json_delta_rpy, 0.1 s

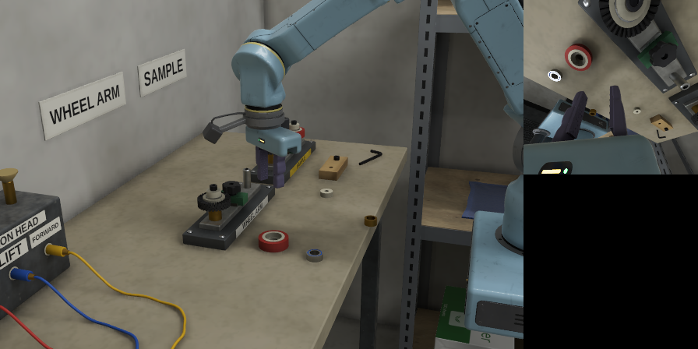R 531 189 957, 1 1 -100, 82 -58 0, 35. Camera 190 1119 1337, 33 -87 -36, -94 -34 -3

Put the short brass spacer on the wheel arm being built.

{"arm": {"position": {"x": -20.9, "y": -10.2, "z": -9.3}, "rotation": {"roll": -0.2, "pitch": 0.2, "yaw": 2.7}}}
